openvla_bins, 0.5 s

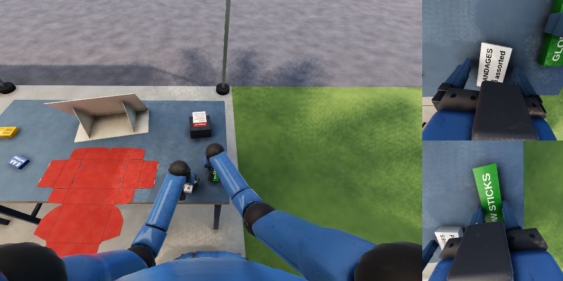R 17 137 978, 1 40 91, 100 0 -1, 41. L -114 204 926, 4 41 91, 98 15 -11, 93. Base. Head 0 54. Camera 1672, 0 -59 -81

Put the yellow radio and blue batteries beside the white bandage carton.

128 128 128 128 128 128 220 128 128 128 128 128 128 251 128 128 128 128 128
